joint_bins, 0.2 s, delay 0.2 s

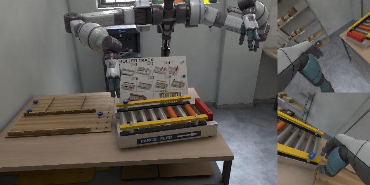R joints 110 69 -102 111 53 -56 62, 717 -368 1019, 3 2 -100, 99 -10 3, 33, tips 21 32 153, 34 86 154, 9 85 154. L joints 37 69 5 135 66 -94 40, 525 379 1180, 0 0 -100, -100 0 0, 119, tips 21 14 152, 30 -130 154, 6 -130 154. Torso joints 512. Base. Camera 1812 -271 1512, -91 1 -42, 4 100 -5

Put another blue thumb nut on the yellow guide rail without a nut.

128 143 128 126 143 137 99 75 128 128 128 128 128 128 128 128 128 128 128 128 128 128 128 128 255 128 128 128 128 128 128 128 128 128 128 128 128 128
